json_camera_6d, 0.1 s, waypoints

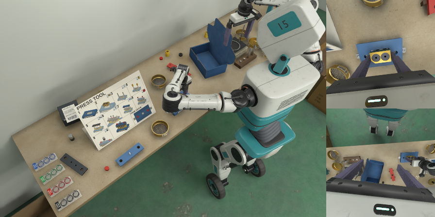R 398 -378 1435, 0 58 82, -89 37 -27, 128. L 105 -63 1657, 0 57 82, 77 -53 37, 75. Base. Camera 2172, 0 -58 -82
{"right": {"position": [0.398, -0.378, 1.435], "rotation": [0.460, 0.727, -0.511, -0.888, 0.373, -0.269], "gripper": 0.128}, "left": {"position": [0.105, -0.063, 1.657], "rotation": [-0.643, -0.631, 0.435, 0.766, -0.525, 0.370], "gripper": 0.075}, "base": [0.000, 0.000, 0.000]}

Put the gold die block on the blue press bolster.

{"right": {"position": [0.399, -0.378, 1.435], "rotation": [0.460, 0.727, -0.510, -0.888, 0.373, -0.269], "gripper": 0.128}, "left": {"position": [0.105, -0.061, 1.660], "rotation": [-0.654, -0.622, 0.430, 0.756, -0.533, 0.380], "gripper": 0.065}, "base": [0.000, 0.000, 0.000]}
